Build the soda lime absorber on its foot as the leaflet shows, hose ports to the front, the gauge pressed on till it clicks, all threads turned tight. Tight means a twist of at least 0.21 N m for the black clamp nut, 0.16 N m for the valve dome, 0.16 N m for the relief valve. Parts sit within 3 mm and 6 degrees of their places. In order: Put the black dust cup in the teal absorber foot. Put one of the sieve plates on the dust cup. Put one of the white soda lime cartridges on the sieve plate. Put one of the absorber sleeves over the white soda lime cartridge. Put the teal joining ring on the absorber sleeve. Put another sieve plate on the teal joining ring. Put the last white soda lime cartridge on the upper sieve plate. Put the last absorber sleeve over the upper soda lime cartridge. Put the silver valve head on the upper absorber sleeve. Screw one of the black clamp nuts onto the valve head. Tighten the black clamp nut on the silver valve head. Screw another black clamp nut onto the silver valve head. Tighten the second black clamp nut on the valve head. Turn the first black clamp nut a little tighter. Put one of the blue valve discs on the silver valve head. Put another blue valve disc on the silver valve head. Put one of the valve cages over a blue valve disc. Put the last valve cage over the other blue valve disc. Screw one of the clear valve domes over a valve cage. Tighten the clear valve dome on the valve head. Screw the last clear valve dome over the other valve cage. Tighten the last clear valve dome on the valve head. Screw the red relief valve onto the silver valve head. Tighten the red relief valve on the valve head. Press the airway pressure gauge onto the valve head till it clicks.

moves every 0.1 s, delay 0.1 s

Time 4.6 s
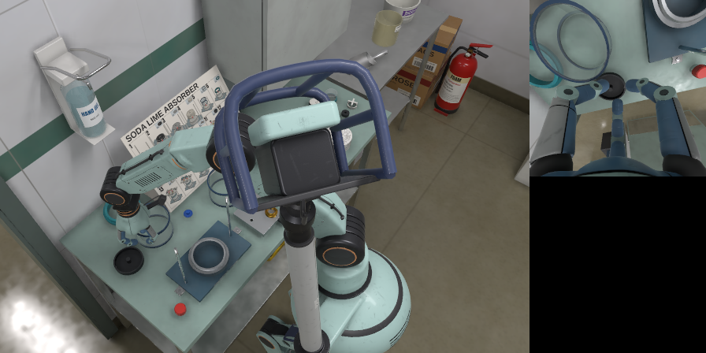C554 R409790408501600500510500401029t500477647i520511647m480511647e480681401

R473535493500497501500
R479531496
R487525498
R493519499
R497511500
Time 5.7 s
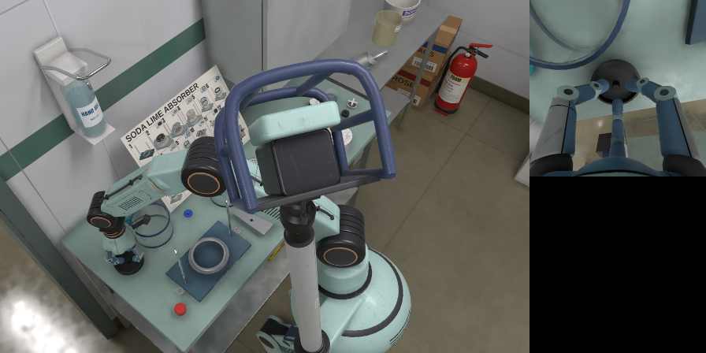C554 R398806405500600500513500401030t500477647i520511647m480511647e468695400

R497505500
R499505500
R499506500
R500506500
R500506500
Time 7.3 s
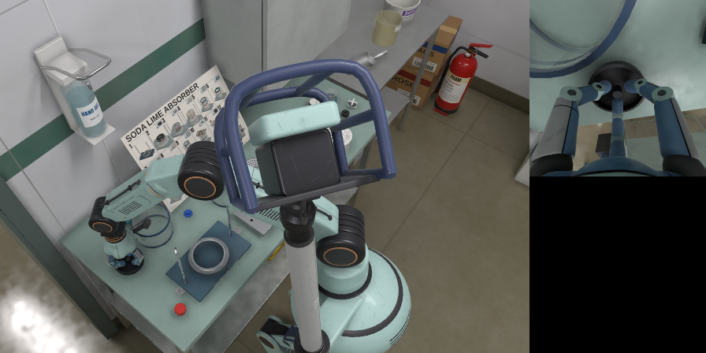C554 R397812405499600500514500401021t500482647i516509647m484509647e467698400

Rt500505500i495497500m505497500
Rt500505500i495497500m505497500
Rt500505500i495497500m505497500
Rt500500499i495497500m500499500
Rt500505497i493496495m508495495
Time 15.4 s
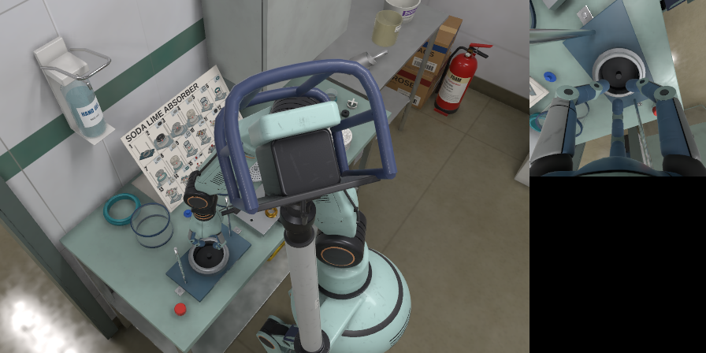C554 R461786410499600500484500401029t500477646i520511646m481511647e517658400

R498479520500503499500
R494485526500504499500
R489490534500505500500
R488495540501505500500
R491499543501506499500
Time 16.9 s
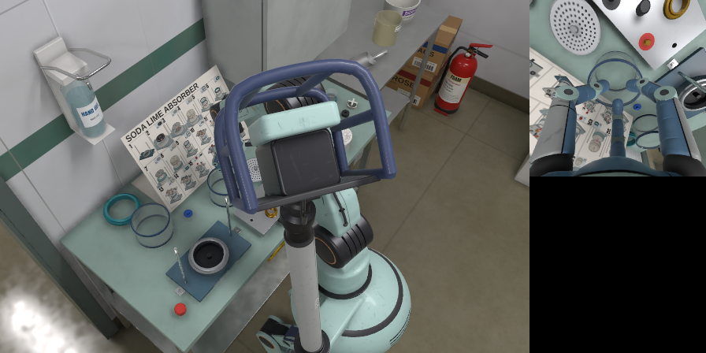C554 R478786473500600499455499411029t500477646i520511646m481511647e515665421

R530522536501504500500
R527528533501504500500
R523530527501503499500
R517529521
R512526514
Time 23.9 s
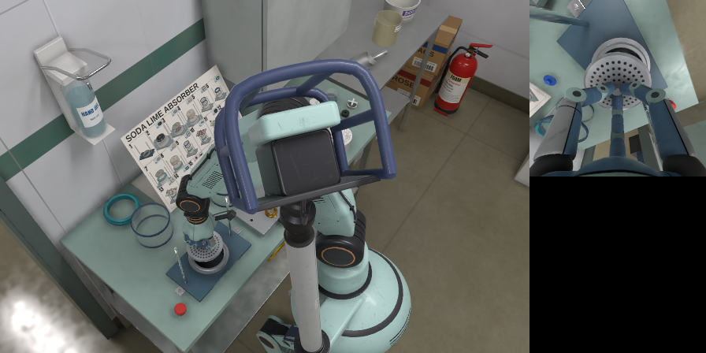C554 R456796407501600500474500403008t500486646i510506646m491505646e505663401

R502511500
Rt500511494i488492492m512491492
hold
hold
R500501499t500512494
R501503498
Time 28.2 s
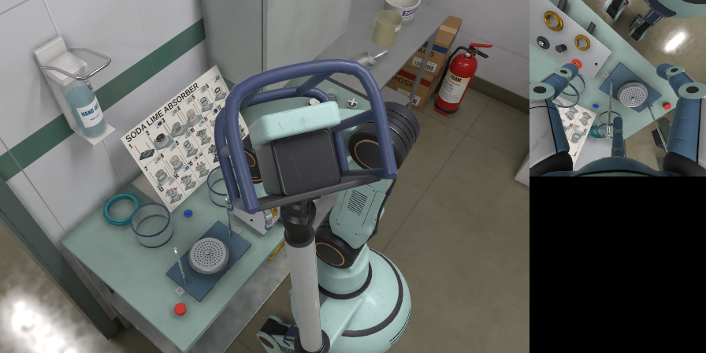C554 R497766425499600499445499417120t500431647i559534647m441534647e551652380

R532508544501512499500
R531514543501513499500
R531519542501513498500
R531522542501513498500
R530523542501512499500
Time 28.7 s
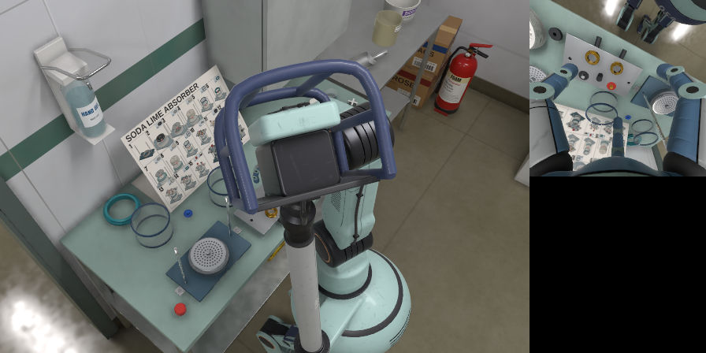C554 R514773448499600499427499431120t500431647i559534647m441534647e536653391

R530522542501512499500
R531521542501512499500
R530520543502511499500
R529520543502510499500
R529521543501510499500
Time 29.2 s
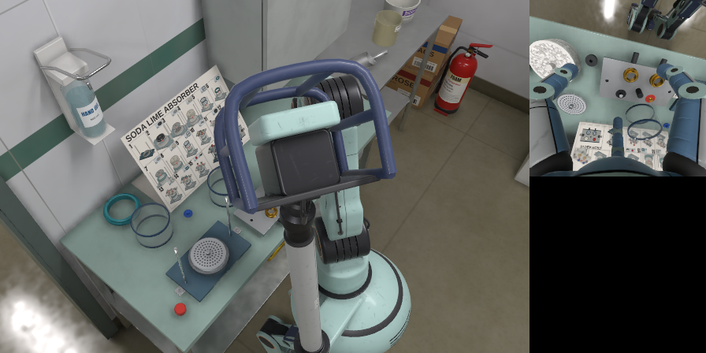C554 R530783470499600499414499448120t500431647i559534647m441534647e532658415

R528522543501509499500
R527523543501508499500
R524524539501506499500
R520524533501504499500
R515523525
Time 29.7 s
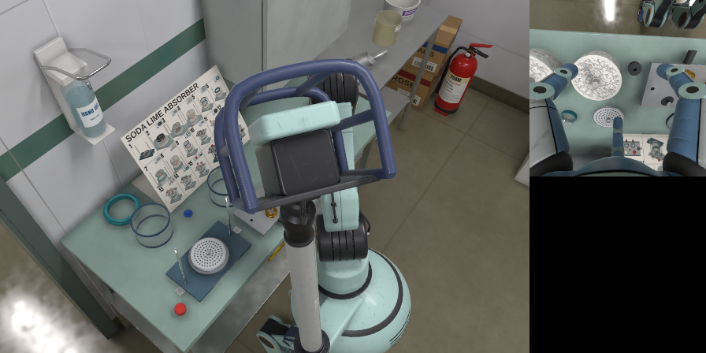C554 R544795492500600499408499461120t500431647i559534647m441534647e537669438

R509521516
R505515508
R502507503
hold
hold
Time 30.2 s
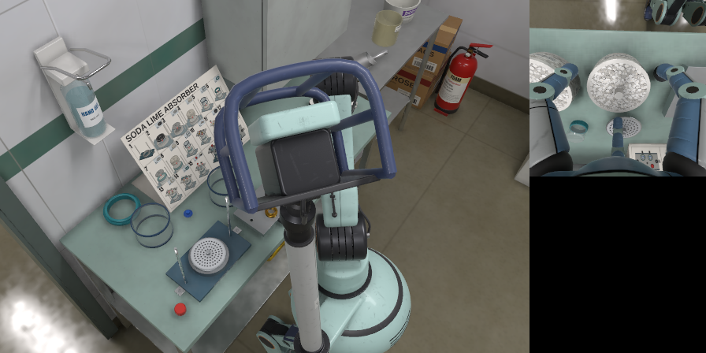C554 R548803498500600499408500462120t500431647i559534647m441534647e538673445

hold
R498501500
R496501501
R496502501
R498504500
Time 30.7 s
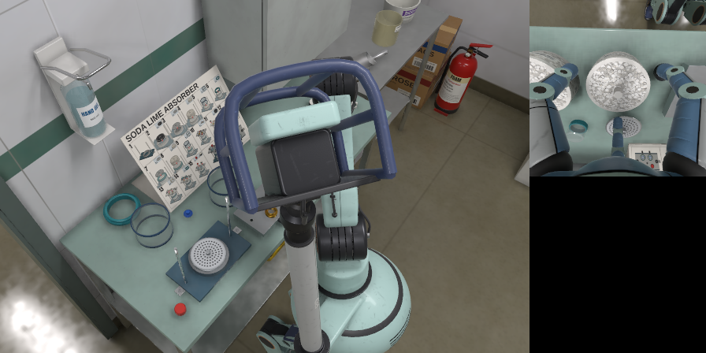C554 R547803499500600500408500462120t500431647i559534647m441534647e537674445

R500506500
R501506500
R500506500
R500506500
R500505500
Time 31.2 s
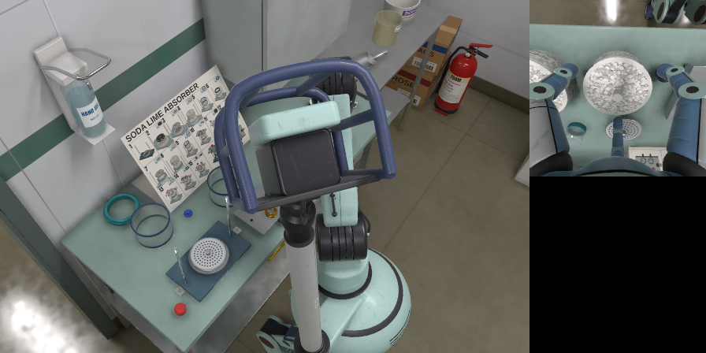C554 R546806499500600500408500462120t500431647i559534647m441534647e537675447

R500505500
R500506499
R500505499
R500502500
hold
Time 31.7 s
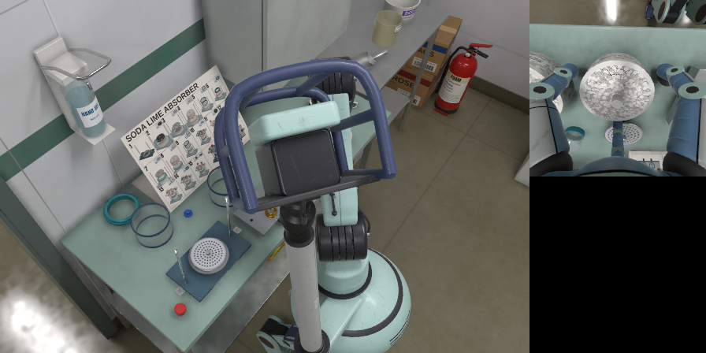C554 R546809498500600500408500462120t500431647i559534647m441534647e537676449

hold
Rt500506500i497498500m503498500
hold
Rt500505500i497498500m503498500
Ri497498500m503498500
Ri496498500m504498500
Rt500501500m504498500
Rt500502500i496498500m504498500
Rt500503500i496498500m504498500
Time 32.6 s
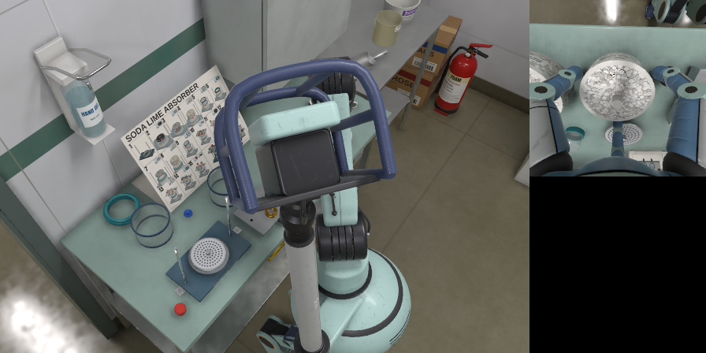C554 R546809499500600500408500462104t500439647i551529647m448530647e537676449

Rt500503500i496498500m499500500
Rt500503500i496498500m499500500
Rt500503500i496498500
Rt500499500i500500499
Rt500510500i487492499m514492500
Rt500522499i472484496m529483497
Rt500530496i462478491m538478492
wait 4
R500490500
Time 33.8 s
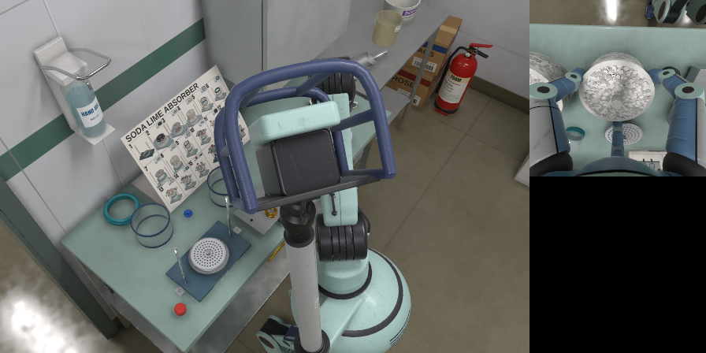C554 R546809498500600500408500462097t500443647i547527647m450529647e537676449

R498481499
R493478496
R486479492
R477481486500499500500
R468483482500498500500
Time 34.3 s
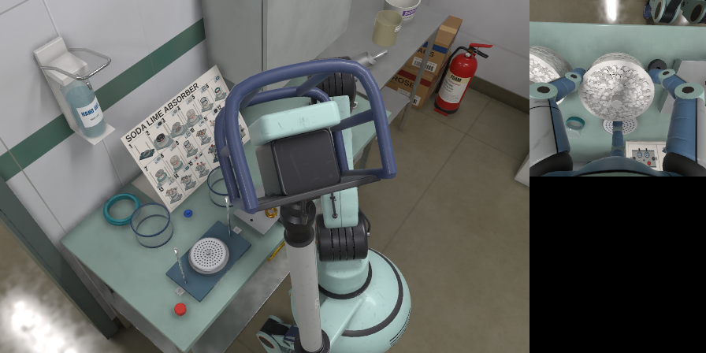C554 R542799496500600500408500462097t500443647i547527647m450529647e534670440

R460484477500498501500
R456486473500498501500
R454487472500497500500
R453486473500497500500
R453486473499497501500
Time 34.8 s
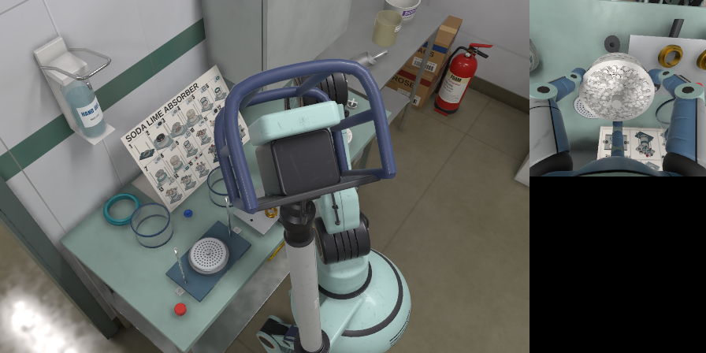C554 R519792482501600501410501457097t500443647i547527647m450529647e526663425

R453486472499497501500
R453485473499496501500
R454485473500496501500
R454486472500497501500
R453486471499496501500
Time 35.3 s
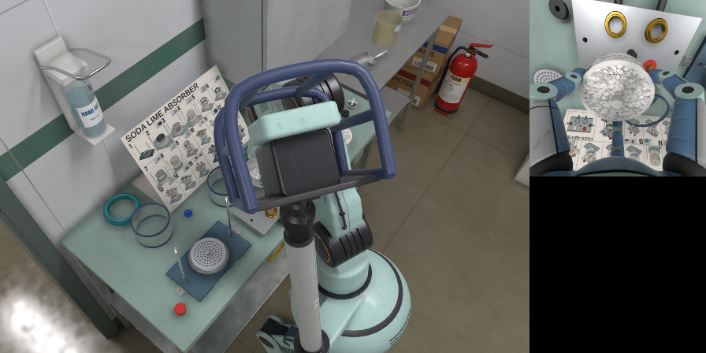C554 R494784467501600501412501452097t500443647i547527647m450529647e522659414

R454487470499496501500
R455489469499496501500
R455491467499497501500
R456492465499497501500
R459495463499497501500i465478491
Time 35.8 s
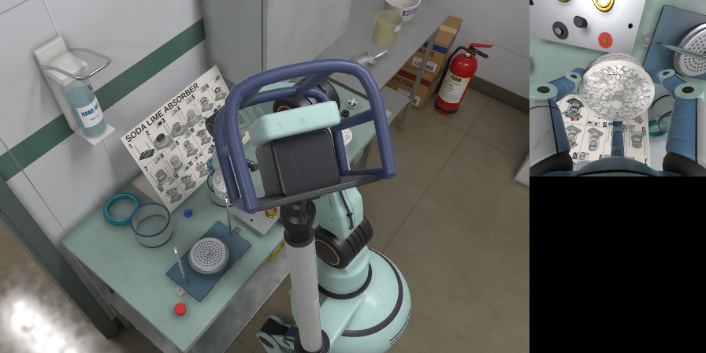C554 R469779450501600501416501446097t500443647i547527647m450529647e518659408

R461497461500497501500
R465500459500497501500
R471503458499497501500
R482506460499498501500
R491508463499498501500
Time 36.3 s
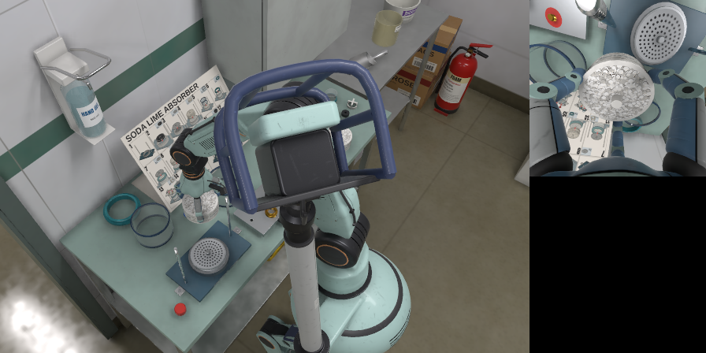C554 R451779429500600501419501442097t500443647i547527647m450529647e512660404

R502511465499498500500
R510514467499498500500
R516517470
R518519475
R515518482
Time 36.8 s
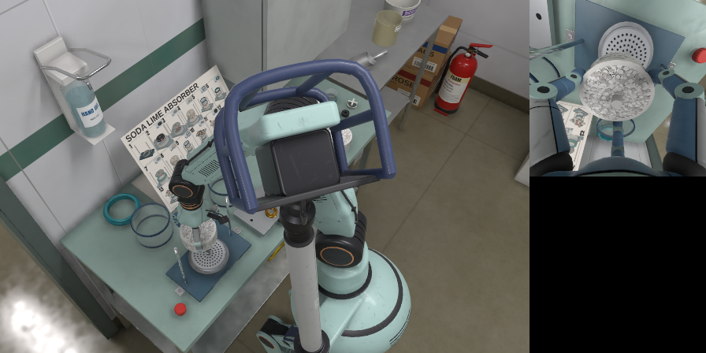C554 R454787411500600501420500440097t500443647i547527647m450529647e511660400

R510516490
R504509496
hold
hold
hold
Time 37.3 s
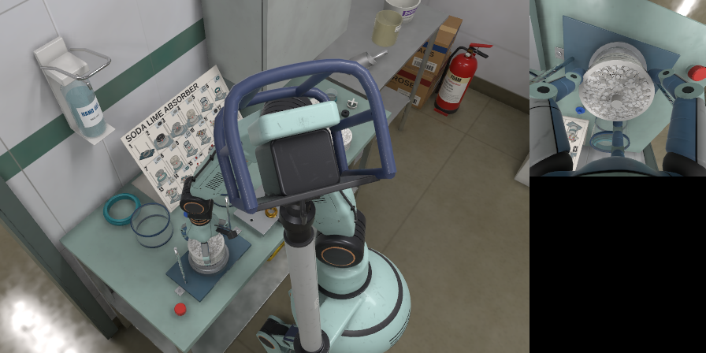C554 R458792407500600500420500440097t500443647i547527647m450529647e509661400

R501500500
R501502499
R501504498
R501505499
R500505500
R500505500
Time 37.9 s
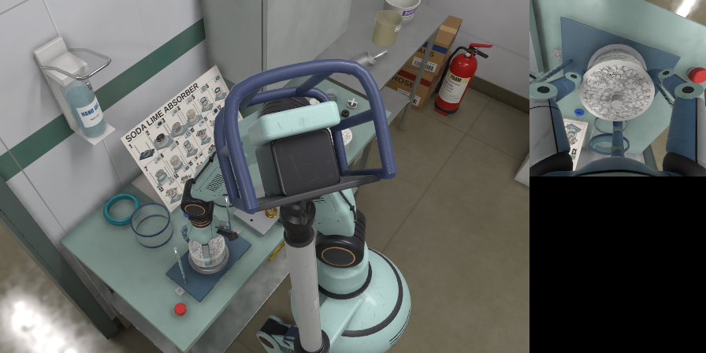C554 R458795406500600500420500440097t500443647i547527647m450529647e508662401

R500505500
R500504500
R500504500
R500503500
R500502500
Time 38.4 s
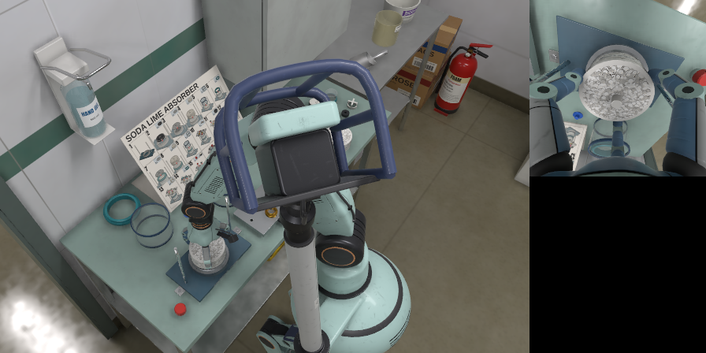C554 R458798406500600500420500440097t500443647i547527647m450529647e505663401

R500502500
hold
R500499500
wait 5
Rt500528496i466480491m535479492
R501500500t500513499i483490498m517489499
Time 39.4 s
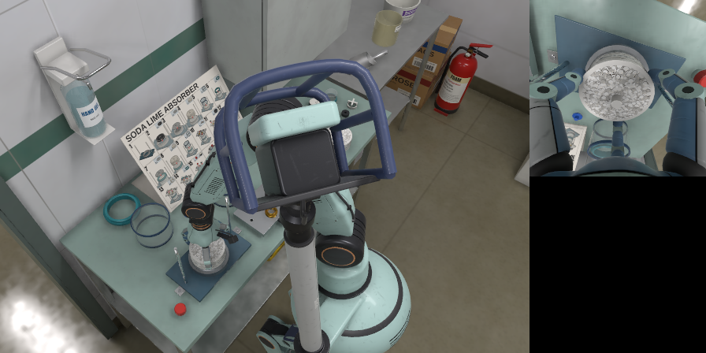C554 R458798406500600500420500440097t500443647i547527647m449529647e505663401

Rt500499500i500500501m500500501
Rt500498500i502501500m498501500
R500500500t500496500i504502500m497502500
Rt500491500i510506500m492505500
Ri510505500m492505500
Rt500496500i506503500m497502500
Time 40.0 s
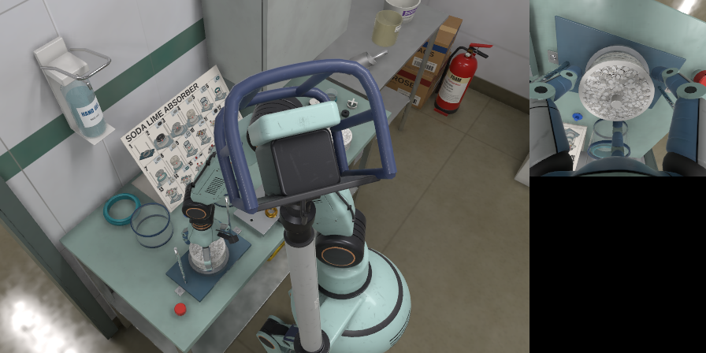C554 R458798406500600500420500440117t500433647i557533647m441534647e505663401

hold
hold
hold
R500494500
R500485500t500498500i502501500m499501500
R499478500t500491500i508505500m493504500
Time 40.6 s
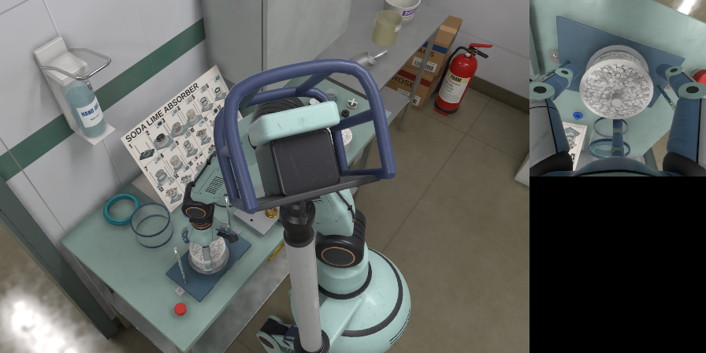C554 R458795406500600500420500440119t500433647i558533647m441534647e508662401

R498474501
R495476503m495503499
R490482505
R483489509500501500500
R476494513500502500500
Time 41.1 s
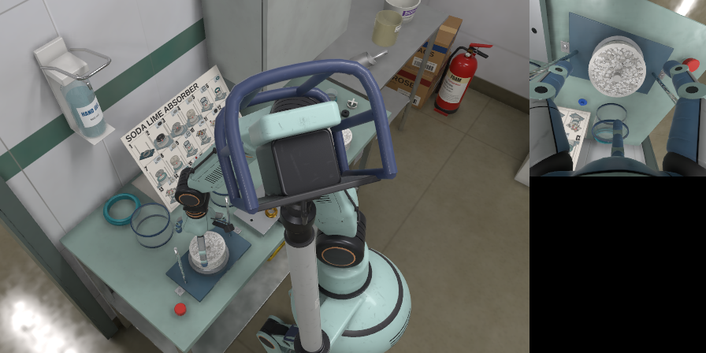C554 R454784409499600500420500440136t500424647i566538647m434538647e513659400

R467497517500503500500
R460499522500504500500
R456502524500504500500
R454506525500504500500
R456510524501504501500
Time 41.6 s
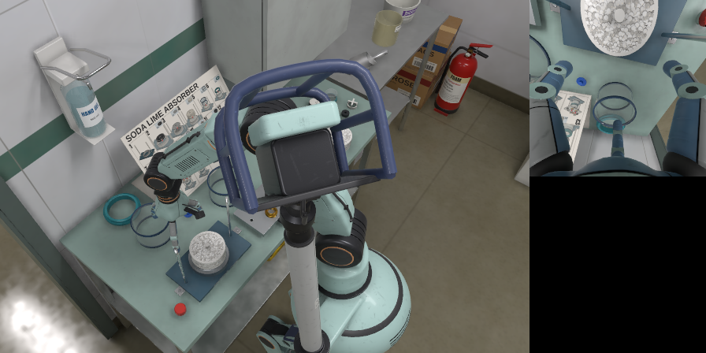C554 R432784420500600499416500446136t500424647i566538647m434538646e498668405

R459512522501504501500
R467512518
R474513514500502501500
R483513509
R490515505
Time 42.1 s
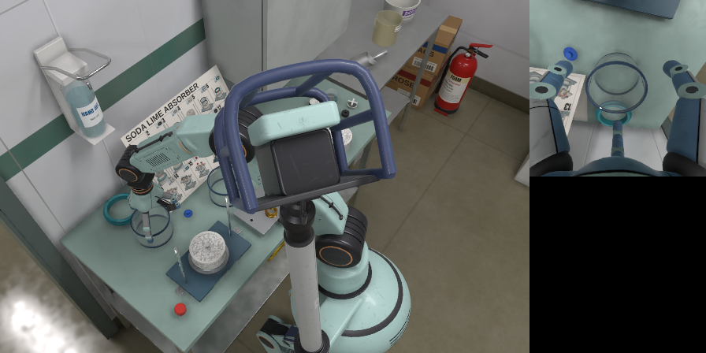C554 R416791429500600500414500450136t500424647i566538647m434538646e484680410

R495512502
hold
hold
hold
hold
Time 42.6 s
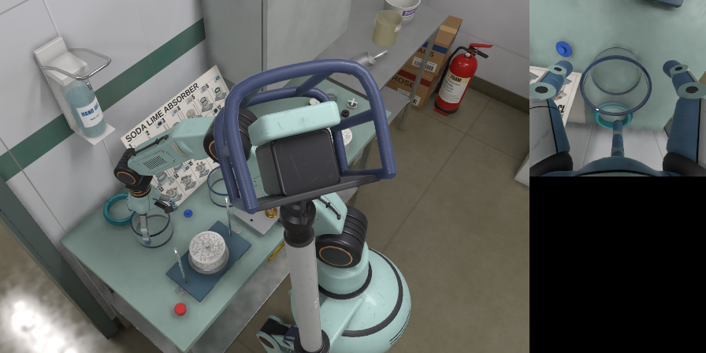C554 R414794430500600500414500450136t500424647i566538647m434538646e482682411

hold
R498501502
R497501504
R496501504
R497501504
R498503502
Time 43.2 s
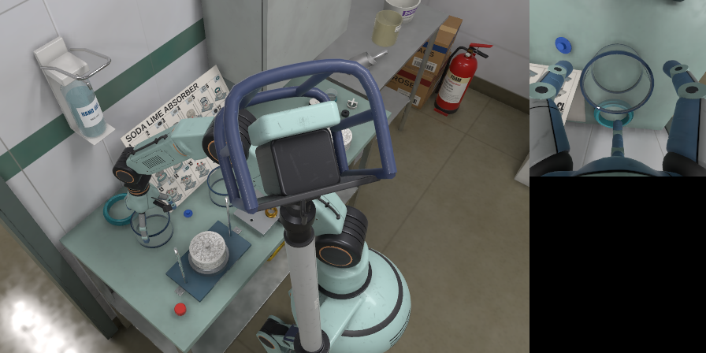C554 R413794432500600500414500450136t500424647i566538647m434538646e481683411

R499505500
R500506500
R500506500
R500506500
R500505500
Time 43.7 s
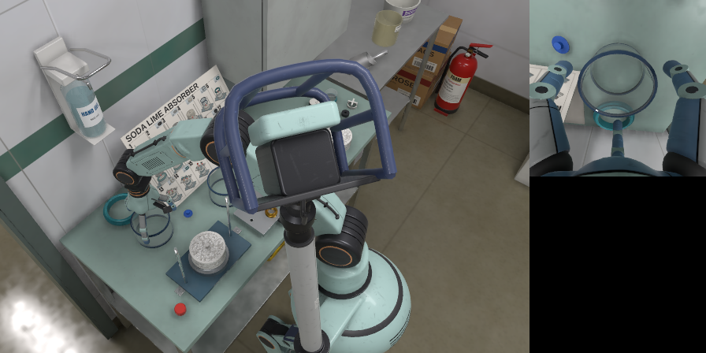C554 R413797432500600500414500450136t500424647i566538647m434538646e480684412

R500505500
R500506500
R500506500
R501506500
R501506500
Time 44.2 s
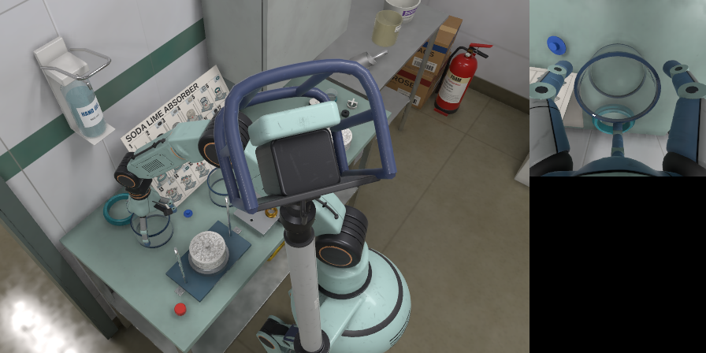C554 R413800432500600500414500450136t500424647i566538647m434538646e479686412

R500505500
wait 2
R500500500
R499500500
Rt500506500i496498500m505497500
R499500500
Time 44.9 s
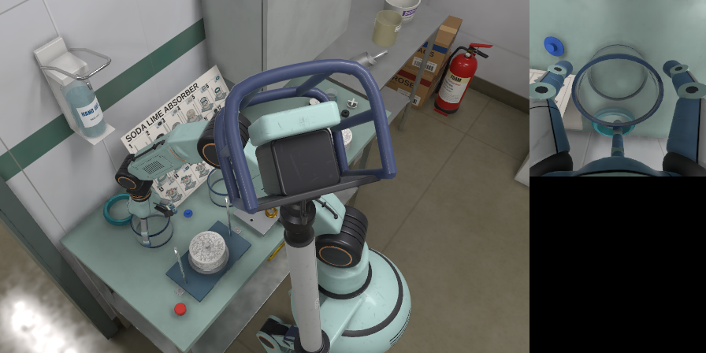C554 R413802432500600500414500450136t500424647i566538647m434538646e478687412

Rm505497500
Rt500502500i497498500m505498500
Ri497498500m505498500
Rt500502500i497498500m505497500
Rt500503500i497498500m501499500
Rt500503500i497498500
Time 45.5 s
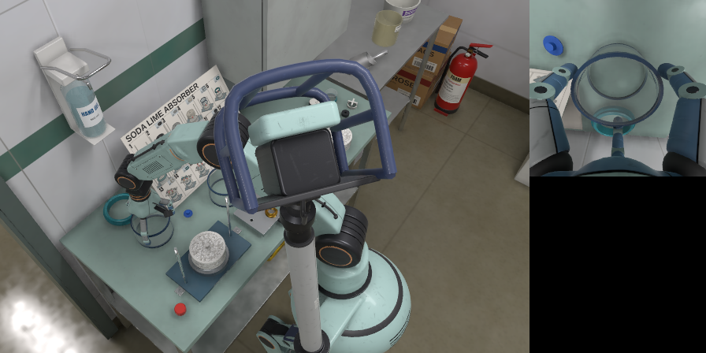C554 R412802432500600500414500450119t500432647i559534647m444533646e478687412

Rt500498500i497498500
Rt500499500i500500499m502499500
Rt500507501i492495501m510494501
Rt500515501i482490501m519489501
Rt500520501i476486501m525486500
hold
Ri477487500m524486499
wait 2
R500491500
R501481500
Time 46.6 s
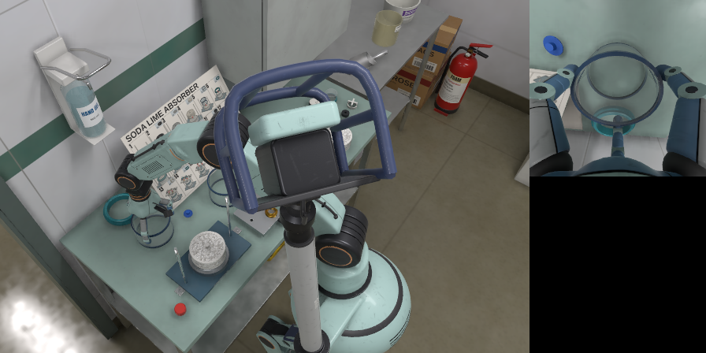C554 R413801432500600500414500450113t500434647i556532647m445532647e479686412

R504475498
R508474495
R514476492501500499500
R520478489
R528477485
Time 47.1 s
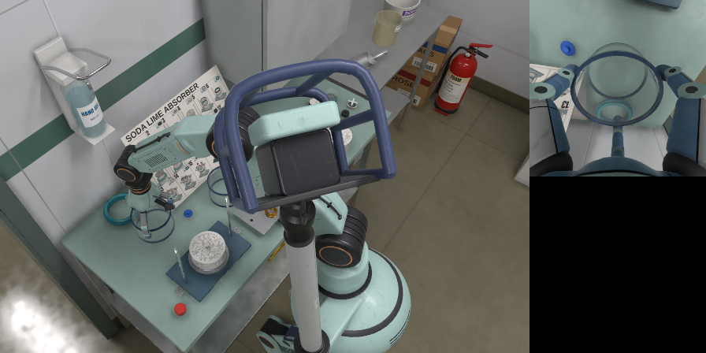C554 R417789429500600501414500450113t500434647i556532647m445532647e487676409

R534476481
R538476479
R540478478
R542482477
R542486476
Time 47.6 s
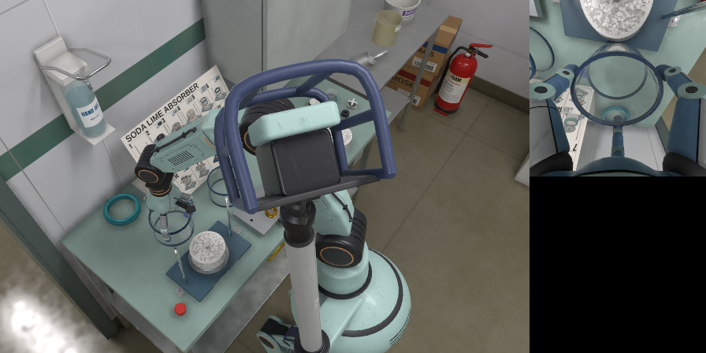C554 R437777418499600501414500450113t500434647i556532647m445532647e507662402

R538492478
R533497481i477488500
R526503485
R519506489
R512510493
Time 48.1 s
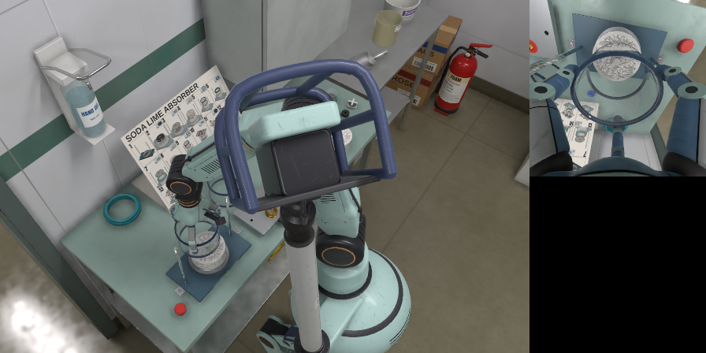C554 R455775408500600501414500450113t500434647i556532647m445532647e520657398

R507512496
R502508498
hold
R500499500
hold
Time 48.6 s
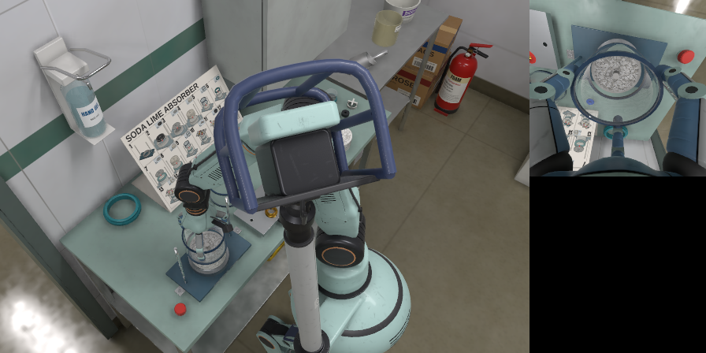C554 R457779406500600501414501450113t500434647i556532647m445532647e519657398

hold
R501502501
R502504501
R502505500
R501505500
R500505500
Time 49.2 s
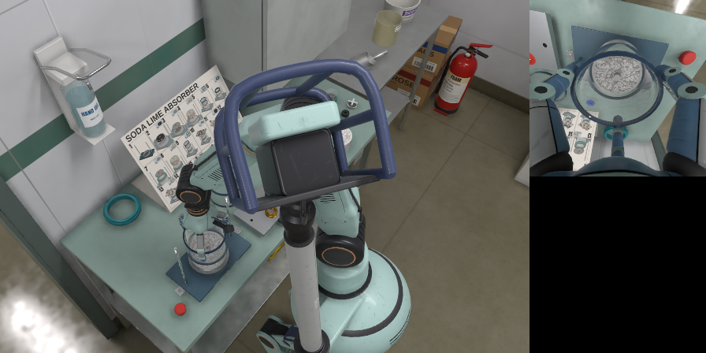C554 R458781406500600501414501450113t500434647i556532647m445532647e518657398

R500505500
R500505500
R500505500
R500505500
R500505500
